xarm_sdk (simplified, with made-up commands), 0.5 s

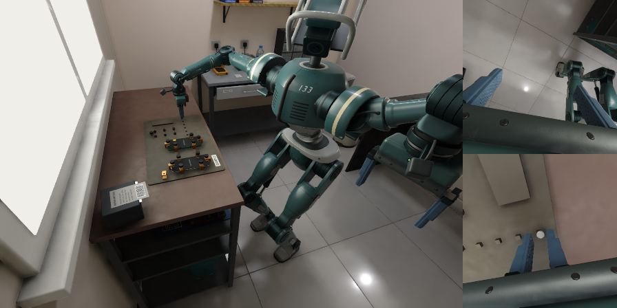R 348 -553 33, 0 1 -100, -24 -97 -1, 21. L 304 464 319, 0 0 -100, 0 -100 0, 110. Base. Camera 736 529 649, -44 -64 -62, -84 54 4
right.set_servo_cartesian([348.0, -553.3, 33.2, -179.7, 0.0, -13.7])
right.set_gripper_position(161)
left.set_servo_cartesian([304.5, 464.3, 318.6, -180.0, 0.0, 0.0])
left.set_gripper_position(850)
base.move(0.0, 0.0, 0.0)

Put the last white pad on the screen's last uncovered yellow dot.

right.set_servo_cartesian([348.3, -554.2, 24.9, -179.7, 0.0, -13.8])
left.set_servo_cartesian([304.5, 464.3, 318.4, -180.0, 0.0, 0.0])
base.move(-0.1, -0.1, 0.0)
